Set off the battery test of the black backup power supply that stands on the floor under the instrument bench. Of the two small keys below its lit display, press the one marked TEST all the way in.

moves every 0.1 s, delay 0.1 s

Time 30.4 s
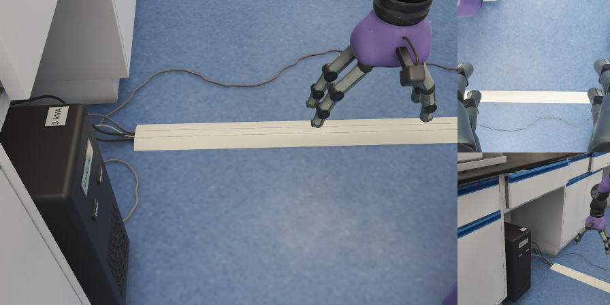C551 R547616366500600500400500491126t518426647i518574647m482574647r482426647e609500354

hold
Rt500508503i500496502m500496502r500504502
Rt500537510i500481507m500481507r500519507
Rt500568507i500458510m500458510r500542510
Rt500589489i500447507m500447507r500553507
Rt500575476i500453502m500453502r500547502
Rt500543479
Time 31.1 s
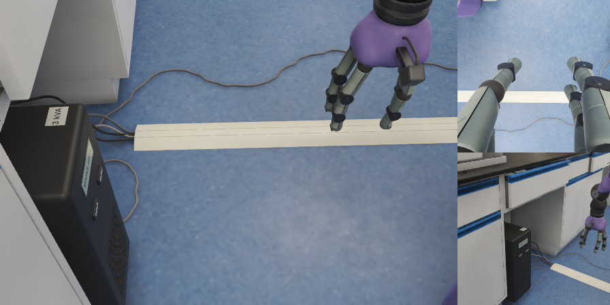C551 R547616366500600500400500491027t518495655i518538657m482538657r482462657e609500354

Rt500519488i500491499m500491499r500509499
Rt499512491i500485498m500498499r500502499
Rt494504495i500471489m500496491r500504491
Rt488489501i500475473m500494475r500506475
Rt485482501i500481458m500501459r500499459
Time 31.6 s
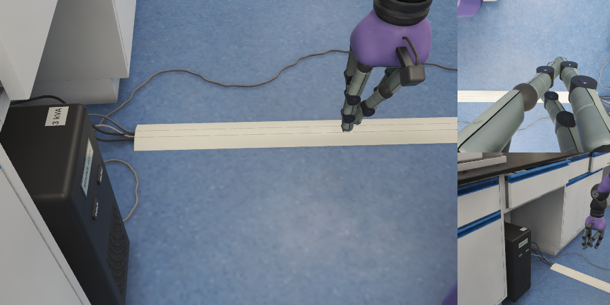C551 R547616366500600500400500491000t517521645i518529657m482509654r482491654e609500354

Rt489482501i500488460m500504464r500496464
Rt496491500i500499476m500503479r500497479
Rt497493500i500504491m500502494r500498494
Rt498496500i500502495m500502496r500498496
Rt499498501i500500497
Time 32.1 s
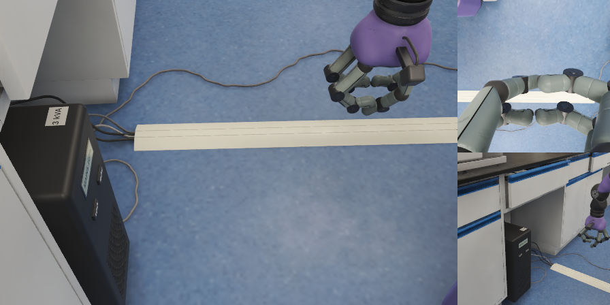C551 R547616366500600500400500491000t501501645i518512612m482509612r482491612e609500354

R495503499500500502500t500501500
R488508498500500505500i500499499
R480514497499500509500
R473519497499500512500t500500501i500499499
R468522496499500514500
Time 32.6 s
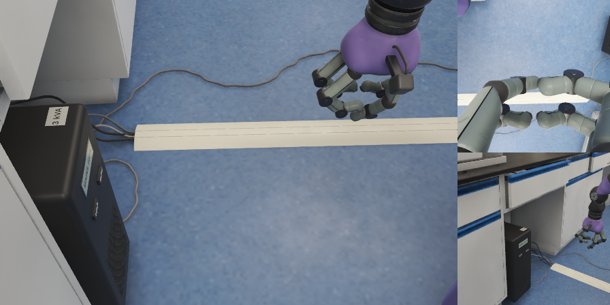C551 R541620365492600499401492491000t501500646i518512609m482511608r482489608e607501355

R464525495499500516500
R461526496499500517500
R460526495499500518500
R460526495499500518500
R460526495499500518500
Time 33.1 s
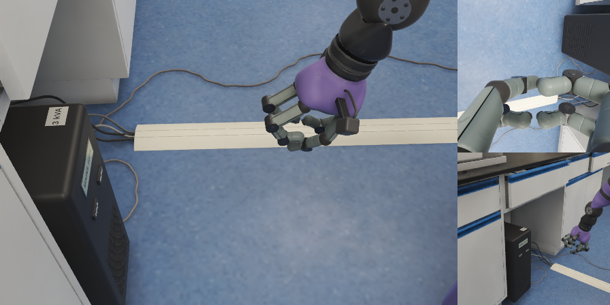C551 R520633362464593497407464492000t500500647i518511609m482511608r482489608e594509361

R459525496499500518500
R459524496499500518500
R458524495499500518500
R458524495499500518500
R457523495499500518500
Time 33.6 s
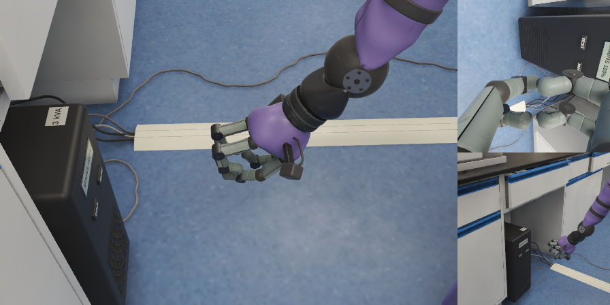C551 R499646359439579495421439493000t500500647i518511609m482511608r482489608e578527369

R457521496499500518500
R459518496499499517500
R463515496499499515500
R469511497499500513500
R475507498499500511500
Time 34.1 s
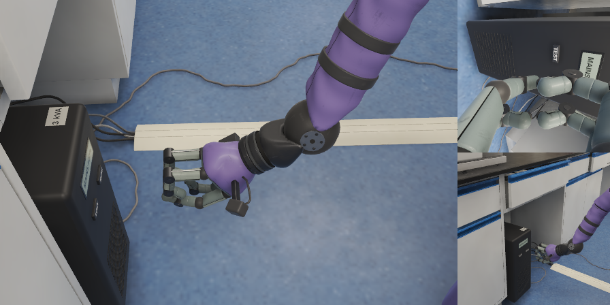C551 R474657356416554492446416495000t500500647i518511609m482511608r482489608e565551375

R481503499499500508500
R487501499500500505500
R492501499500500503500
hold
hold
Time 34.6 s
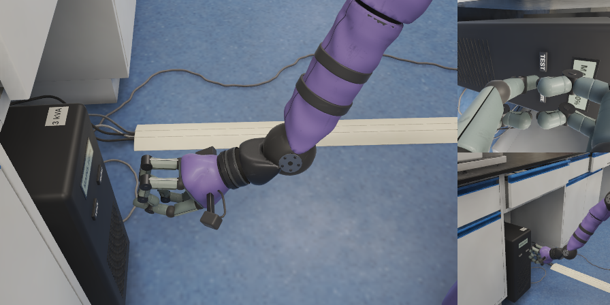C551 R464659354410543491458410496000t500500647i518511609m482511608r482489608e562562375

hold
R499500500
R491502500
R482505500
R477506499
R476504499
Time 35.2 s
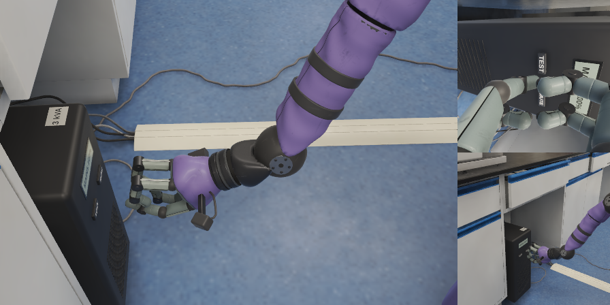C551 R460660355410542492458409496000t500500647i518511609m482511608r482489608e561565375

R480502499
R485501499
R489500499
R492500499
R495500499
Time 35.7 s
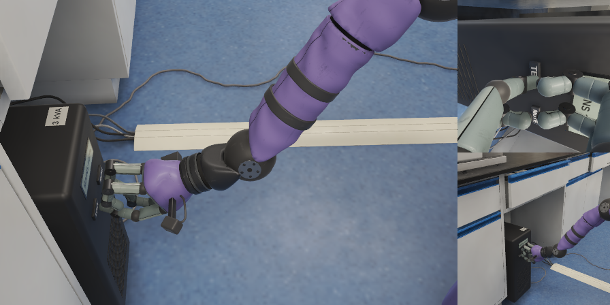C551 R450662354410542492458409496000t500500647i518511609m482511608r482489608e558572371

R496499500
R497499500
hold
R503499500
R510499501
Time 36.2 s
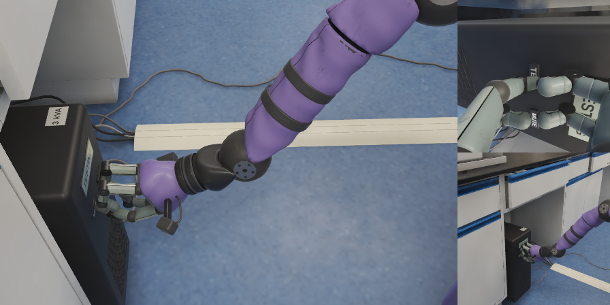C551 R449662354410542491458409496000t500500646i518511609m482511608r482489608e558572371

R523499502
R534500503
R540500503
R542501504
R536500503
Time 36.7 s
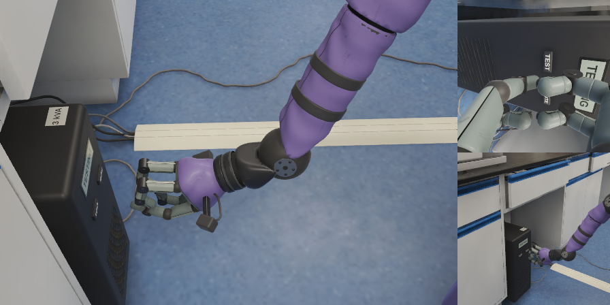C551 R465662355410542492458409496000t500500647i518511609m482511608r482489608e561565376

R526499502
R514500500
R504500500
hold
hold
Rt501496502i500501504m500501504r500499504
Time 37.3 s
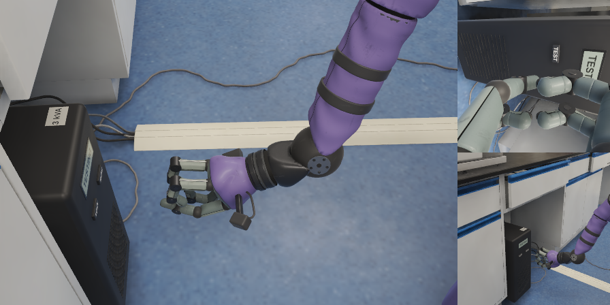C551 R475662356410542492458409496000t500500647i518511609m482511608r482489608e564561379

Rt505478507i500509521m500510521r500490521
Rt510455507i500533537m500534537r500466537
Rt514440499i500549532m500550532r500450532
Rt510452494i500551515m500551515r500449515
Rt507471493
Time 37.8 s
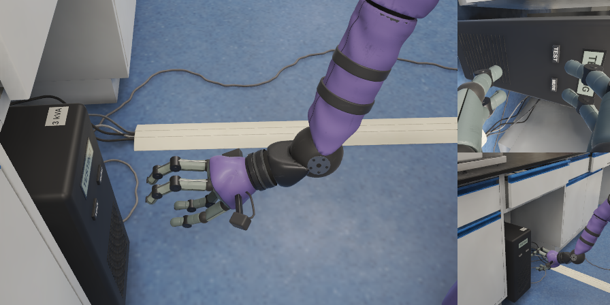C551 R474662356410542492458409496090t513445653i518551648m482551648r482449648e564561379

Rt504488496i500515498m500514498r500486498
Ri500504499
hold
Rm500501500r500499500
hold
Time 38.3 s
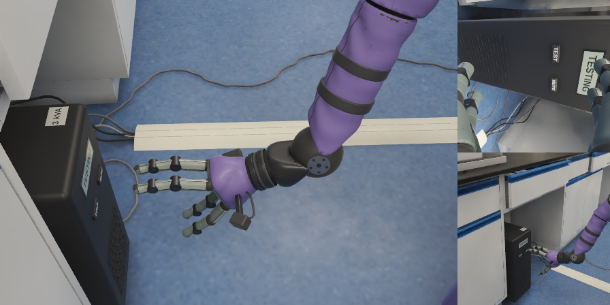C551 R474662356410542492458409496126t518426647i518574647m482573647r482427647e564561379

hold
hold
hold
hold
hold
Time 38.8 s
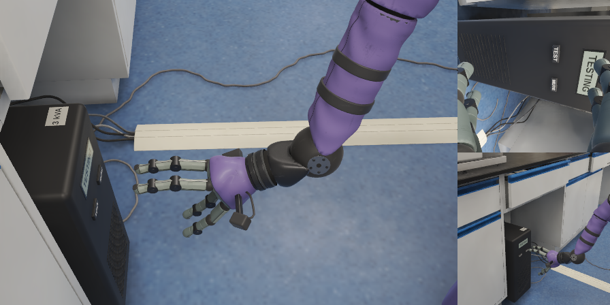C551 R474662356410542492458409496126t518426647i518574647m482574647r482426647e564561379

done
